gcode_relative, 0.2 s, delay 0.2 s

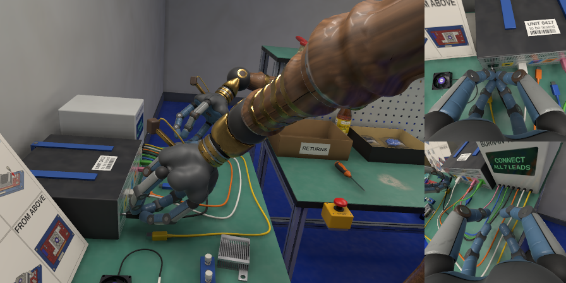R 672 -433 60, 63 54 -56, -18 -59 -78, 36, tips 0 -28 179, 28 0 179, 0 27 179, -27 0 179. L 780 -74 59, 67 -13 -73, 37 -79 48, 8, tips 0 13 179, 13 0 179, -4 -14 179, -15 0 180. Camera 745 492 454, -15 -91 -39, -99 13 8

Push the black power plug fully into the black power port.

T1 G91 G1 X0.6 Y0.1 Z-0.2
T2 G91 G1 X4.1 Y0.6 Z0.3 A-0.2 B0.1 C-0.1 S0.0
T2 M100 (middle) 1.2 0.8 -0.6
T2 M100 (ring) 1.2 0.3 -0.1
